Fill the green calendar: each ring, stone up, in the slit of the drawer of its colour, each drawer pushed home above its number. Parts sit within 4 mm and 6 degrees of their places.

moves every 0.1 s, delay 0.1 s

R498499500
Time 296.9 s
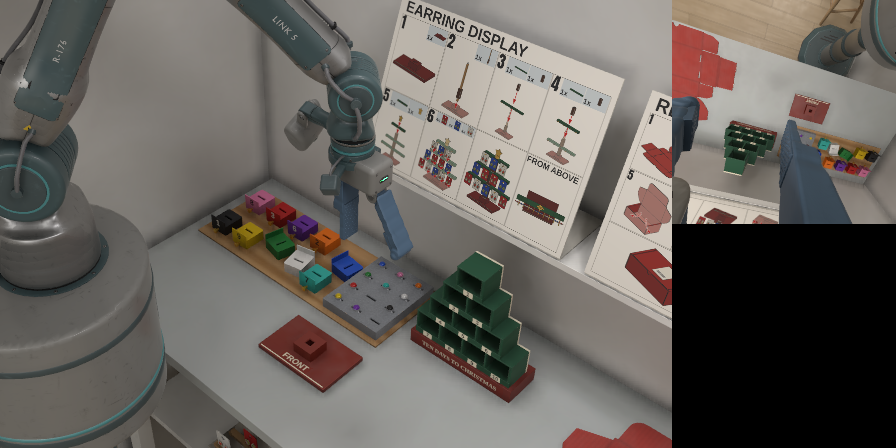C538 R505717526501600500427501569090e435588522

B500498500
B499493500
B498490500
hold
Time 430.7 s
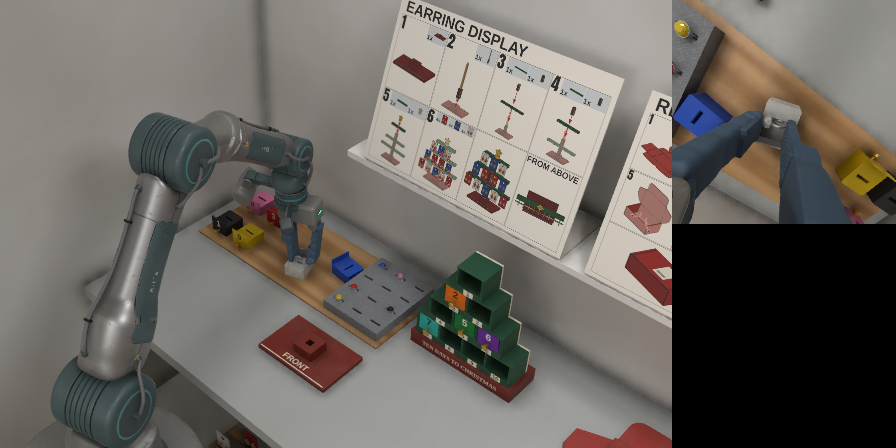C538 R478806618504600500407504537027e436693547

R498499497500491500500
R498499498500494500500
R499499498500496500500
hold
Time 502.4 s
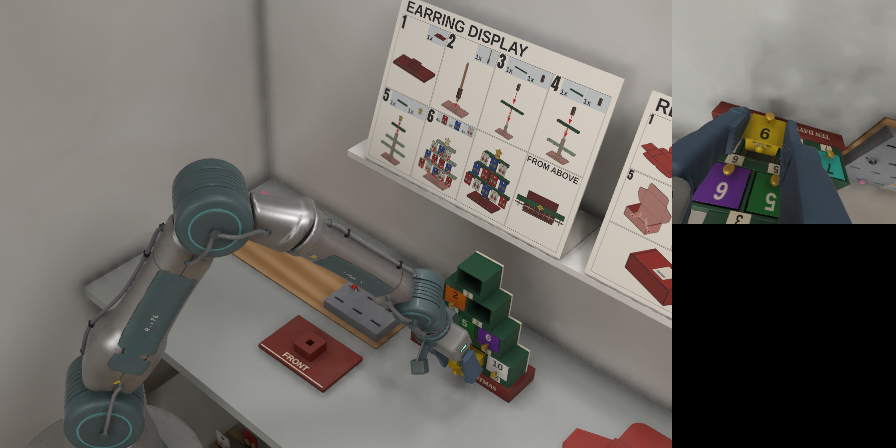C538 R552801541530590532427500568043e456688505

R507500509
R503499505
hold
hold
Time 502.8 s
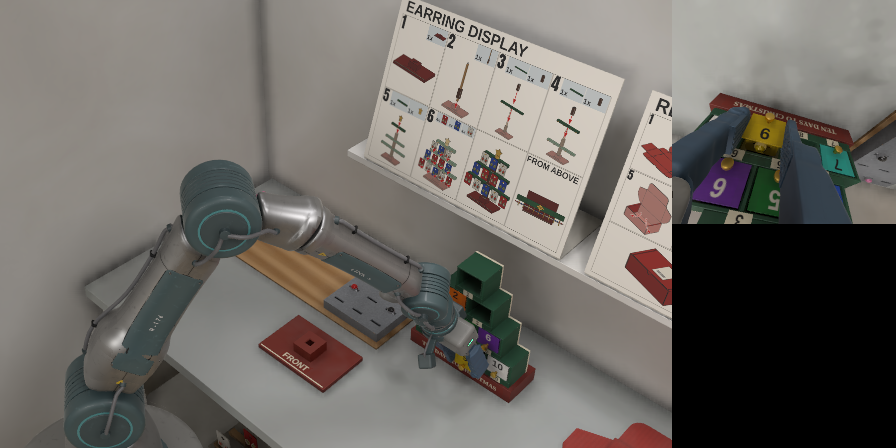C538 R554801543530590532427500568043e458689506

R499499501
R499499501500500500507
hold
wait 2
R498498499
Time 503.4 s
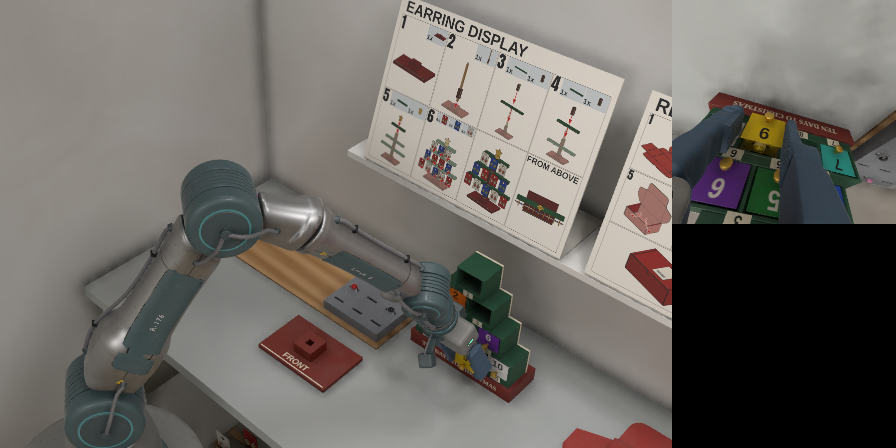C538 R554801544530590532427500568050e458689506

R493498495501500499500
R487499490
R483499483501500499500
R485499478
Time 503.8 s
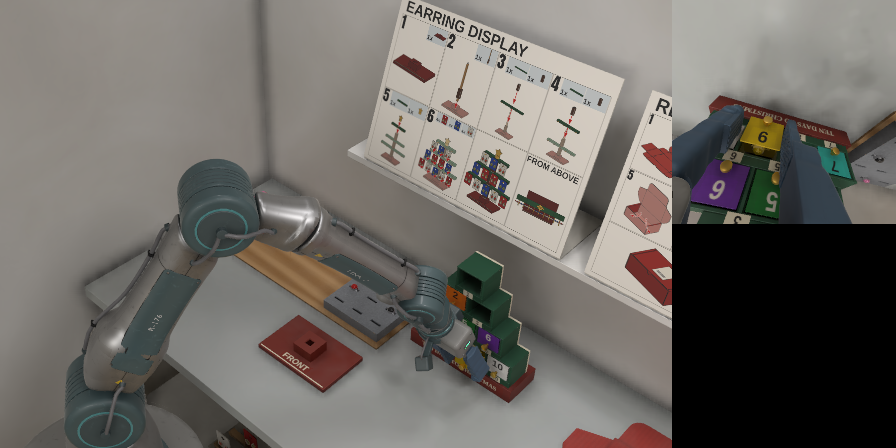C538 R552801542531589533427500568050e456688505

R497501477
R509502481
R516503493
R515500505
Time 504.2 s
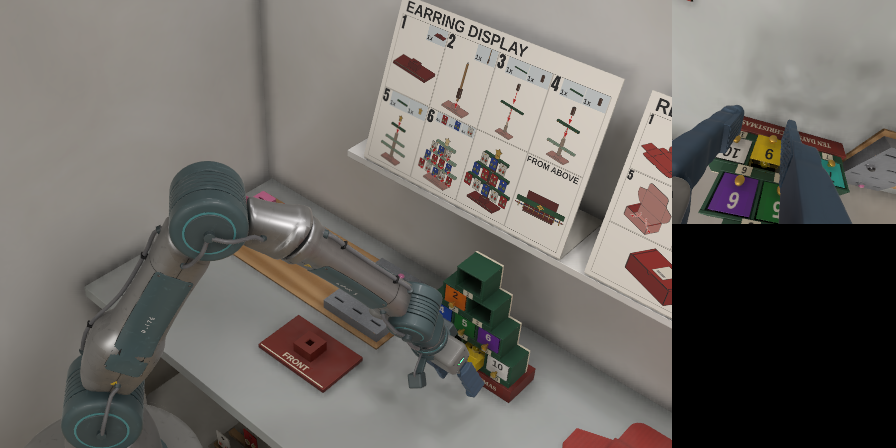C538 R551802533531589533427500568050e456687501

R511499511
R509498511
R507499509
R506499507
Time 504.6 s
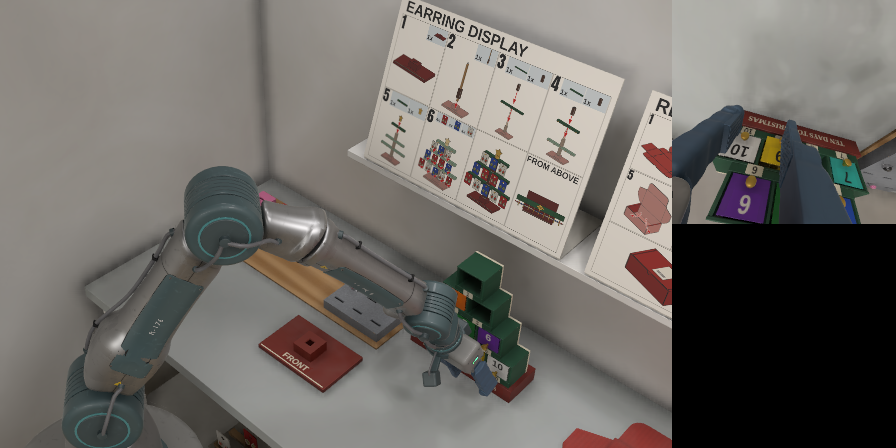C538 R556802536530589533427500568050e460689503

R503499504
hold
R500498501
hold
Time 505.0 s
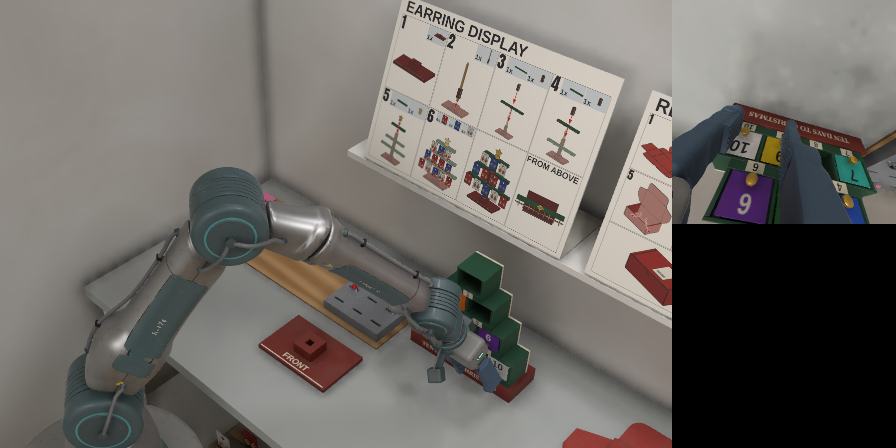C538 R558802538530589533427500568050e461690503

R498498499500501500482
R490494492
R479490485498500501500
R465486491497499503500
R456487507496500504500
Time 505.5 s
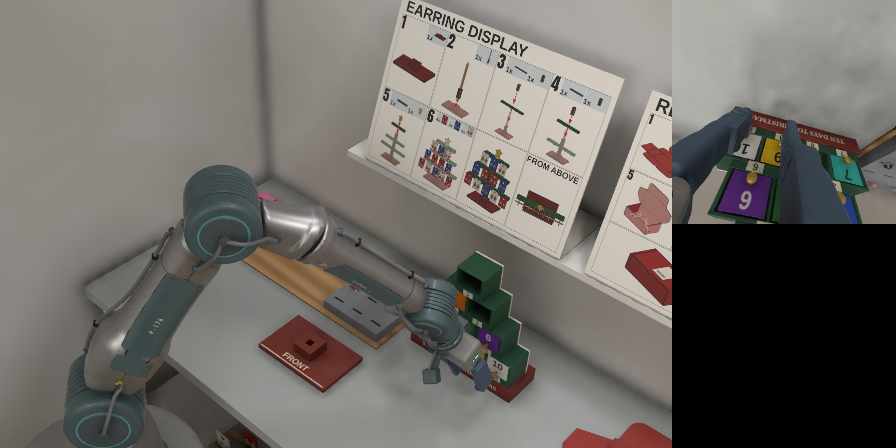C538 R553800534530590532427500568032e454686502

R455491527495500504500
R459495539495500504500
R462497545496499505500
R462496545497499505500
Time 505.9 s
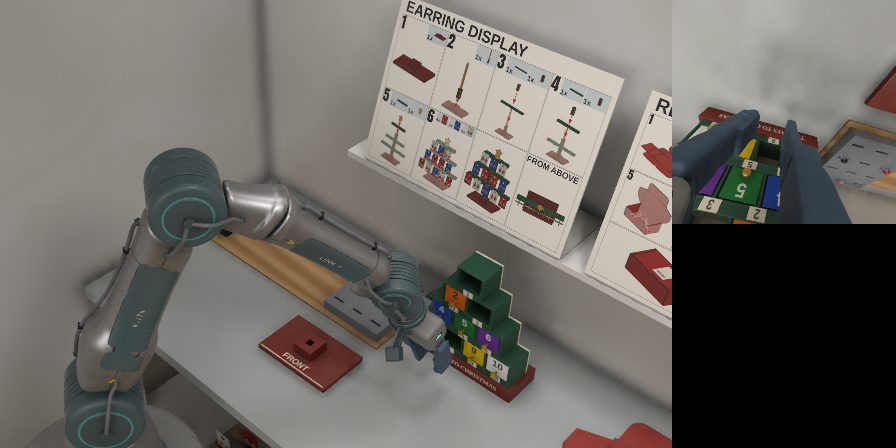C538 R537797543526593526427501568032e446683505

R462496545497500504500
R462496546497500504500
R464496547497499504500
R467497548497499504500
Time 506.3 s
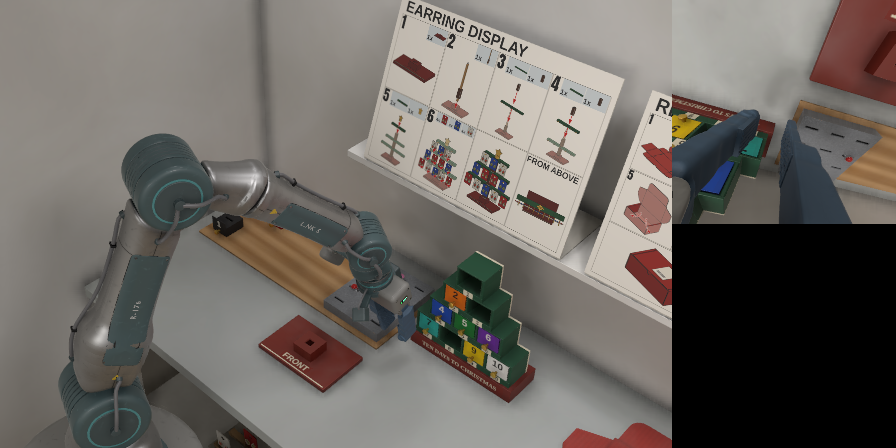C538 R521796564520596521427500568032e438681513

R473498551496500504500
R479500553496500504500
R487501552497500504500
R491502548498499504500
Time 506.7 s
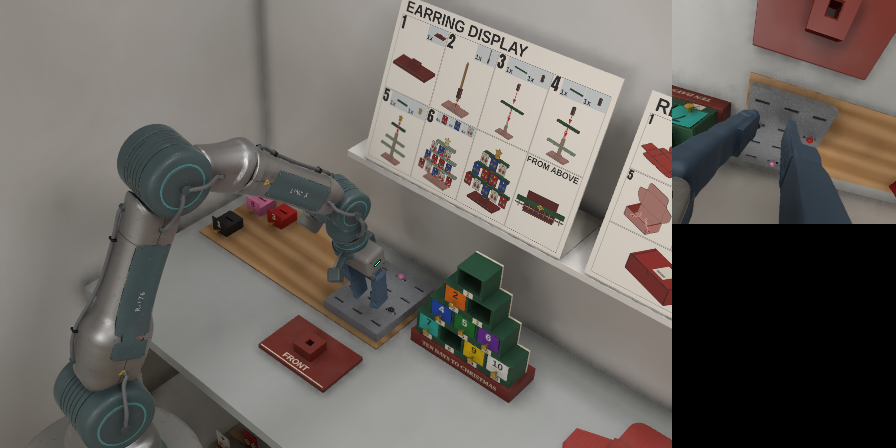C538 R511796582516598515427501568032e438683521

R495505539499499503500
R497508530499500502500
R499510517
R501509509
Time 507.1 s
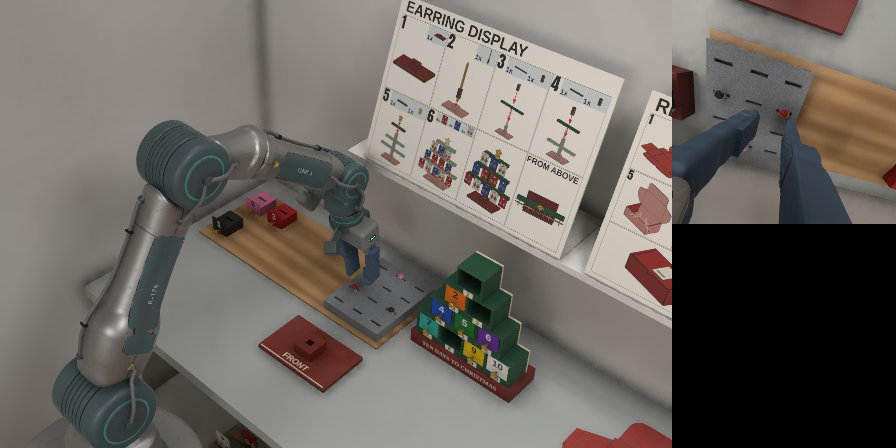C538 R509798599512599512427500568032e443688531

R501505502
R500501500
hold
hold
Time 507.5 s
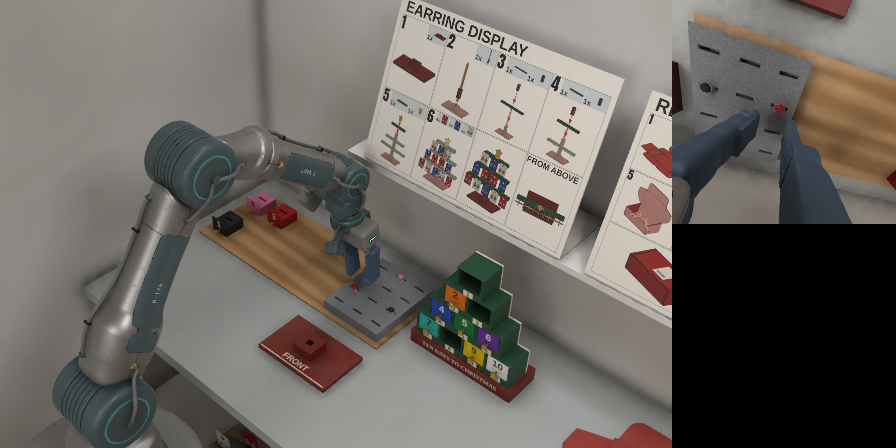C538 R509801601511599512427500568032e444690534

hold
hold
hold
hold
R500499499
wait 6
R499505498
R500511497
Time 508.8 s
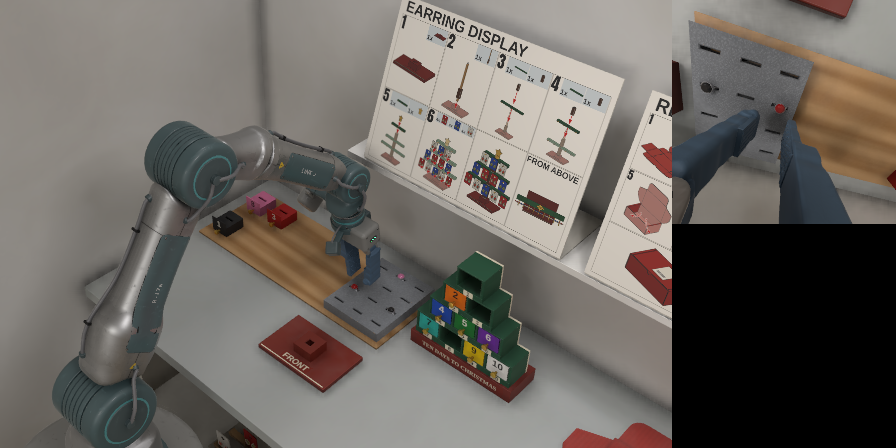C538 R509801601512599512427500568032e444690534

R500513497
R500508498
R501503497498500498500
R503500495496501495500
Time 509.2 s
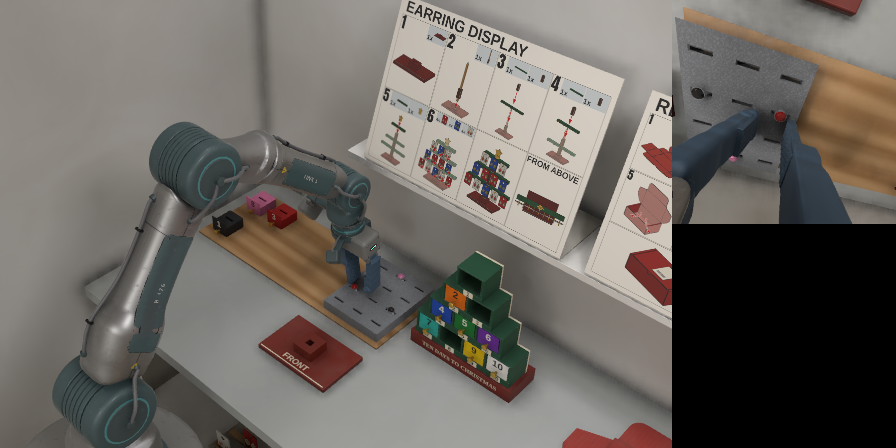C538 R509806600512599512427500568032e446691535

R504498495494501494500
R505497494494501494500
R507498493
R507499492500500499500
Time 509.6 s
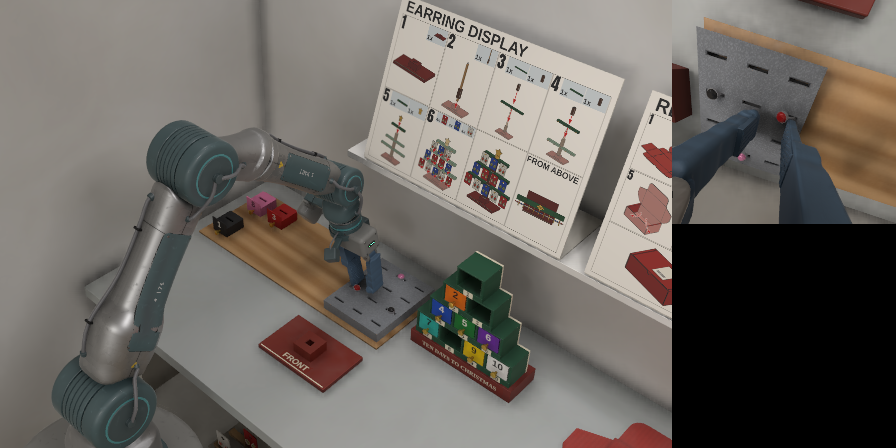C538 R511805598519598505428511568032e445691536

R506499493
R503499496
R500498499501500501500
R498497501502500502500
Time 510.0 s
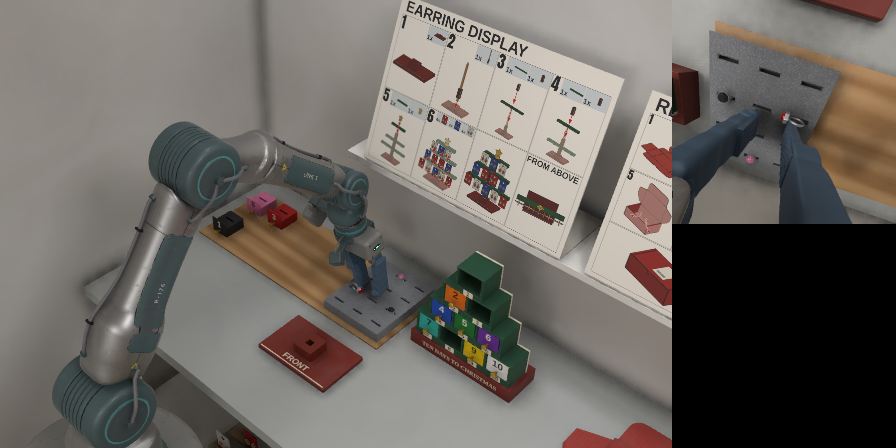C538 R514806596519598505428510569032e446691535

R495495503504499504500
R492494506505499505500
R489494506506499506500
R487496504505499505500
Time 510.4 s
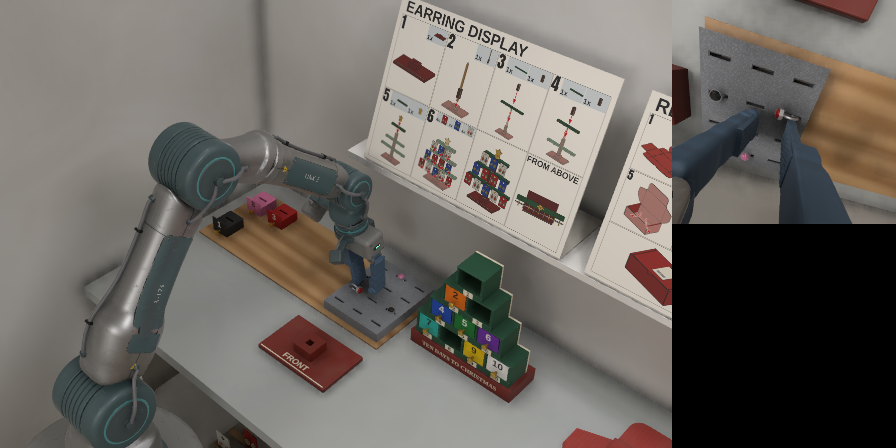C538 R511804598512599512427501568032e446690533

R488499499505499505500
R491502496504499504500
R495505495
R498505497
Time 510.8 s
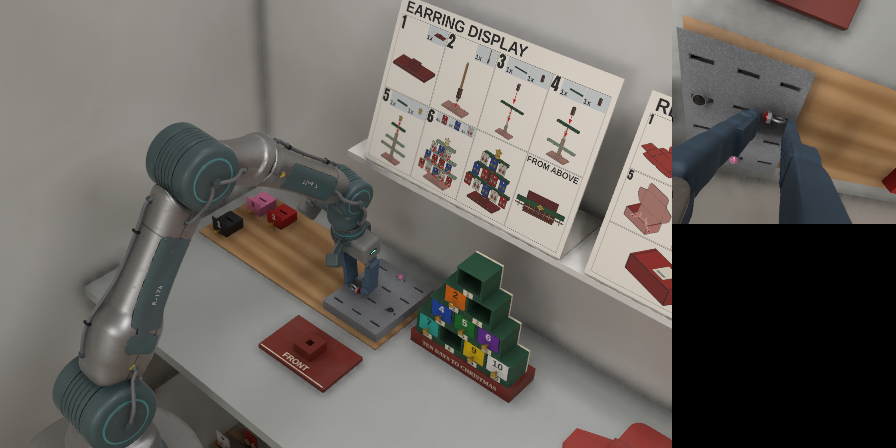C538 R507804598507598517426494567032e445689532

R499504499
R499502499
hold
hold
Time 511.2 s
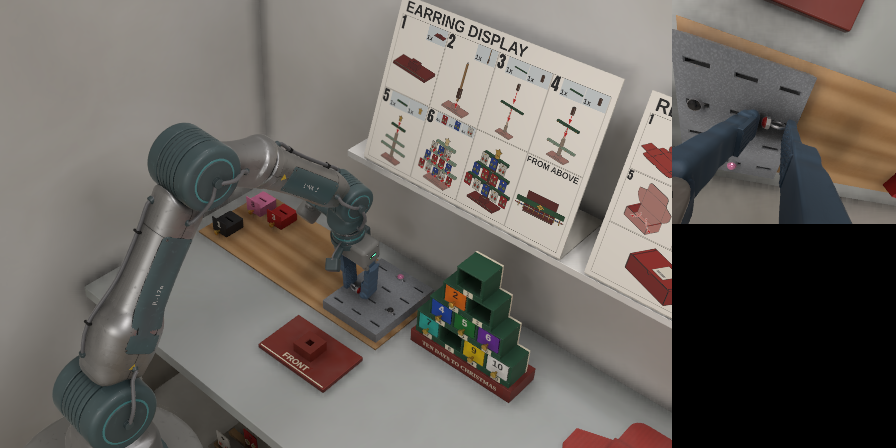C538 R507806597507598517426493567032e446690532

hold
R500499500500500500493
hold
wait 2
R499499499500500500495
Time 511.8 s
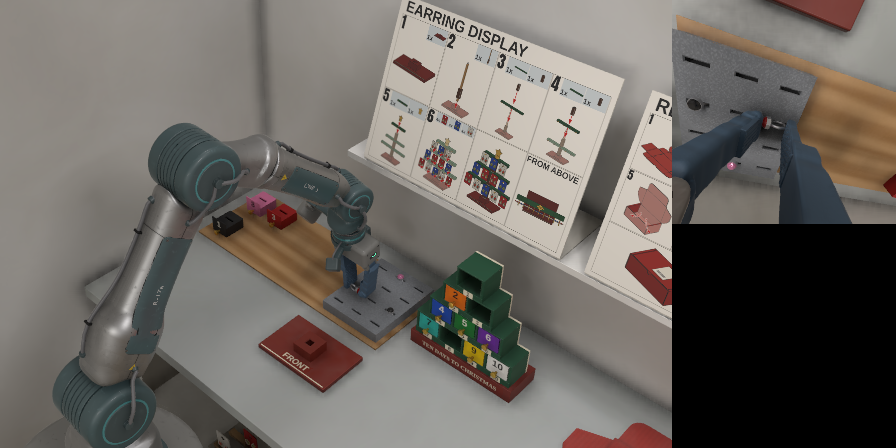C538 R507806598506598517426493567028e446690532

hold
R499496499
R495483498
R490470499
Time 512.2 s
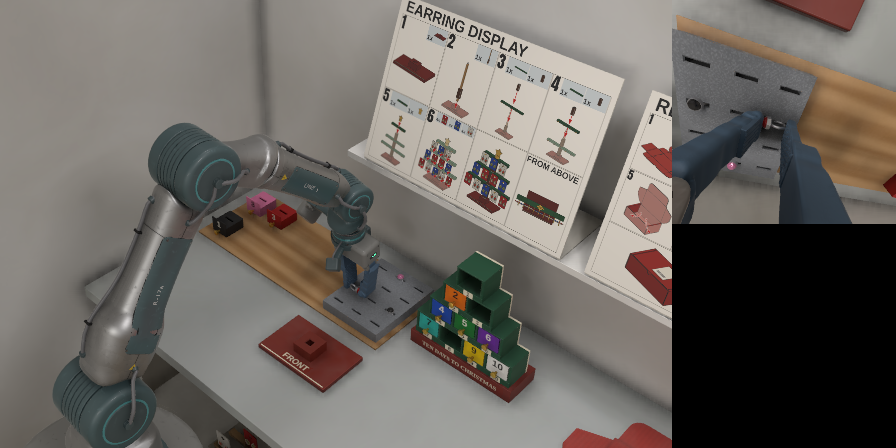C538 R507806597506598517426493567027e446690532

R479468513499500501500
R470478530497500502500
R464489542495499502500
R463496546496499502500
